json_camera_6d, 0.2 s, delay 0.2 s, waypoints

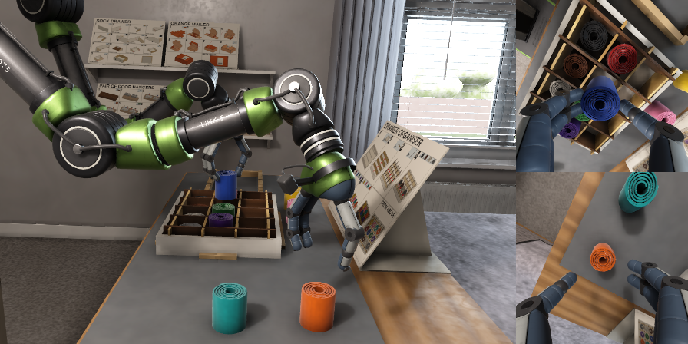R 99 119 691, -3 97 24, -60 -21 77, 72, tips 0 -45 145, 12 44 147, -12 44 147. L -77 1 1115, -3 97 24, 86 -10 51, 48, tips 0 32 145, 12 -33 146, -12 -33 146. Base. Camera 415, 4 -97 -24
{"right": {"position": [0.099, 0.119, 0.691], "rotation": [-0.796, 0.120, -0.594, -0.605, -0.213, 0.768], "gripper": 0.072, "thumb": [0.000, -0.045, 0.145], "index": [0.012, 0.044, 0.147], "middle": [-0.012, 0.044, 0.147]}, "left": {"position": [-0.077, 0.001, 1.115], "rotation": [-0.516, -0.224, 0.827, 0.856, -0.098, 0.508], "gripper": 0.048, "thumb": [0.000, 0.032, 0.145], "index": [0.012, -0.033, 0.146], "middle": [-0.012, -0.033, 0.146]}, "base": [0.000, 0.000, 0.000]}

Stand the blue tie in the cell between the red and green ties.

{"right": {"position": [0.099, 0.119, 0.692], "rotation": [-0.791, 0.118, -0.600, -0.610, -0.213, 0.763], "gripper": 0.072, "thumb": [0.000, -0.045, 0.145], "index": [0.012, 0.045, 0.147], "middle": [-0.012, 0.044, 0.147]}, "left": {"position": [-0.079, 0.009, 1.115], "rotation": [-0.513, -0.224, 0.829, 0.858, -0.094, 0.506], "gripper": 0.033, "thumb": [0.000, 0.016, 0.141], "index": [0.012, -0.019, 0.144], "middle": [-0.012, -0.019, 0.143]}, "base": [0.000, 0.000, 0.000]}
